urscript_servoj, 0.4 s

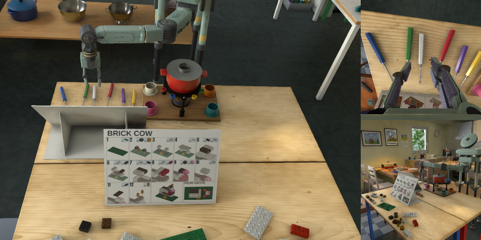R joints 17 100 91 62 85 93 95, 677 -481 94, 7 0 -100, -11 99 -1, 47. Torso joints 591. Base. Camera 1948 -258 1139, -69 12 -71, 8 99 9
servoj([0.2886, 1.7396, 1.5829, 1.0858, 1.4870, 1.6222, 1.6564])
rq_move(156)
set_torso([0.591])
set_base([0.000, 0.000, 0.0000])

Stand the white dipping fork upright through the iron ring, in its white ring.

servoj([0.2883, 1.6895, 1.6234, 1.1065, 1.5276, 1.5684, 1.6718])
rq_move(209)
set_base([0.000, 0.000, 0.0001])
